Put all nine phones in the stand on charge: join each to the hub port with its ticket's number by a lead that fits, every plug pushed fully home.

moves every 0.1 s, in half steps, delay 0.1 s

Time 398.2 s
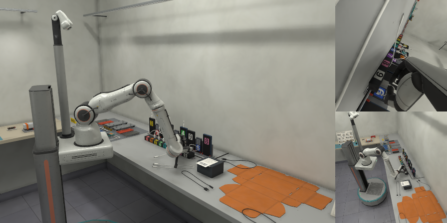C514 R536671693577525559439499580004t524548655i525585657m509562605r486557592l469555585e464556629

R491492491
R486486488
R473472482
R461458474499500504500
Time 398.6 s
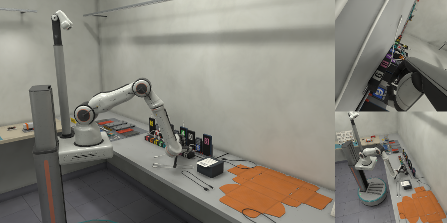C514 R534670692577525559439499580004t524548655i525585657m509562605r486557593l469555585e463554628

R458456476491500520500
R461464484483502535500
R465476495476502542500
R468488503471502545500
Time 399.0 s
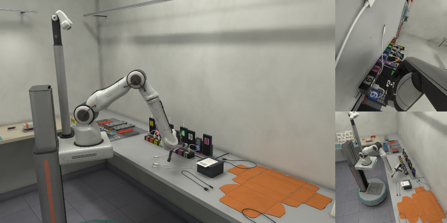C514 R525662687573539556440496580004t524548655i525585657m509562605r486557593l469555585e455541626

R470496505469504545500
R466498505466504544500
R462498506464504540500
R461500508461506536500
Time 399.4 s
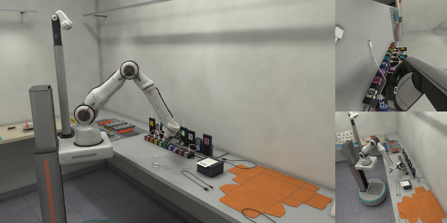C514 R518663687556572542444495582004t525548655i525585657m509562605r486557593l469555585e446530631

R459502509461506533500
R457502509460504531500
R457502507460502527500
R457504507459500523500
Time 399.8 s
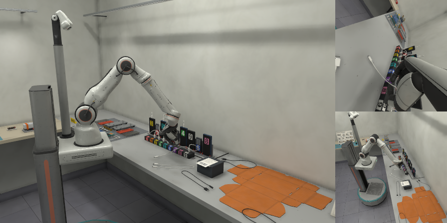C514 R508665687536592516446506584004t525548655i525585657m509562605r486557593l469555585e439525638

R457506509458498519500
R459506509458496515500
R464506506461496510500
R470504505467496507500
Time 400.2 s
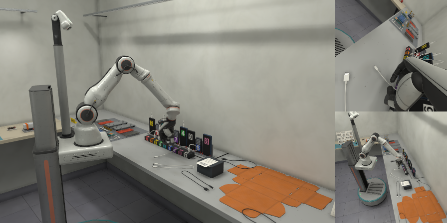C514 R498667687523597487443524579004t525548655i525585657m509562605r486557593l469555585e437525647

R478502503474496504500
R486502502484496502500
R492500499492498501500
R496500499496498501500
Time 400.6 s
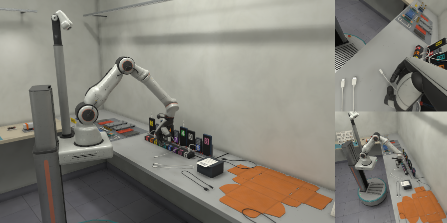C514 R494668687520593469440536571004t525548655i525585657m509562605r486557593l469555585e436526653

R496498499
hold
hold
hold
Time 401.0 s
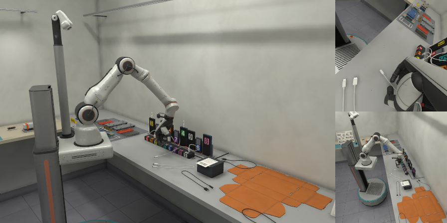C514 R493668687520592468439538570004t525548655i525585657m509562605r486557593l469555585e436526654

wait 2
R498484498
R498470498500504502500
R494476499505512507500
R490500500510520513500
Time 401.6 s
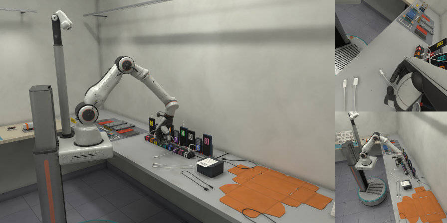C514 R493665687519593468440537571004t525548655i525585657m509562605r486557593l469555585e435525653

R484530501515526520500
R478552501518532525500
R476562502519532527500
R478560499519530527500
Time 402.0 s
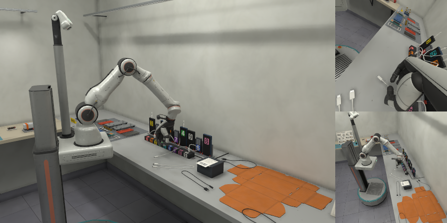C514 R489670688501597475450522584004t525548655i525585657m509562605r486557593l469555585e440529651

R482550499516526524500
R486538498513520518500
R490526500510514511500
R494516499507510507500
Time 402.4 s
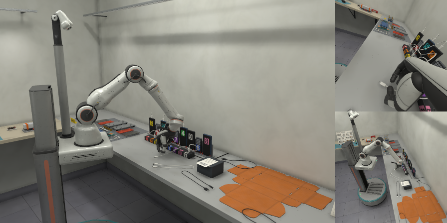C514 R484681690479597488465505594004t525548655i525585657m509562605r486557593l469555585e450538648

R494506499
R498502498502502502500
hold
hold
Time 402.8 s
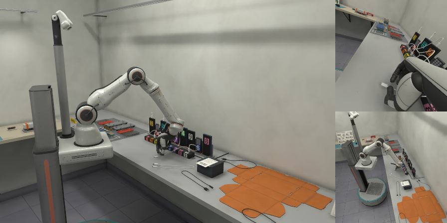C514 R482683690475597492470500595004t525548655i525585657m509562605r486557593l469555585e452541647

R498498498
hold
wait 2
R498500500498498498500
R498504502493498497500
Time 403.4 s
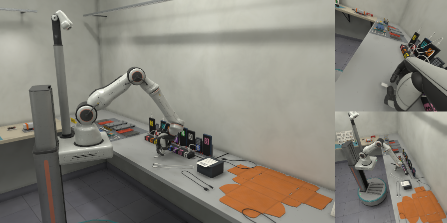C514 R482683690475597492470500595004t525548655i525585657m509562605r486557593l469555585e452541647

R498508502489498496500
R498508502487496496500
R499508504487496496500
R499508504489496496500
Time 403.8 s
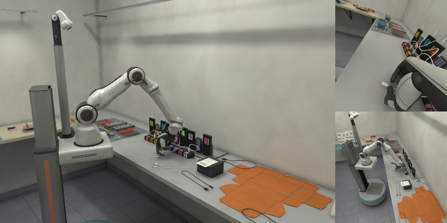C514 R482685690478596485468507594004t525548655i525585657m509562605r486557593l469555585e451541650

R496508503491496495500
R498508500
R498508498
R498508498
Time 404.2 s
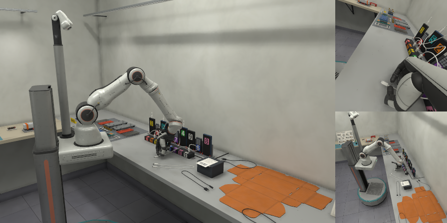C514 R483687690480596478466514593004t525548655i525585657m509562605r486557593l469555585e451541653

R498506498
R500498498
hold
hold
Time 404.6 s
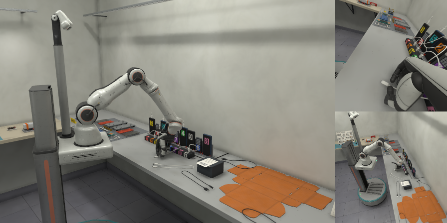C514 R483688690481596478466514593004t525548655i525585656m509562605r486557593l469555585e451542653

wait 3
Rt500502500i500498500
Rt500505500i501495500
hold
Rt500504500i501495500
Rt500503500i500495500
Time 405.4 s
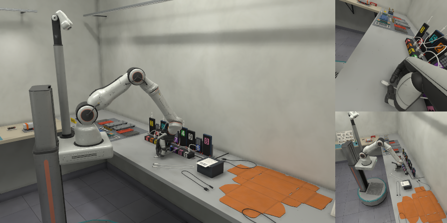C514 R483688690481596478466514593000t525552655i526581657m509562605r486557593l469555585e451542653

Rt500503500i500495500
Rt500504500i500495500
Rt500504500
Rt500500499i500499499
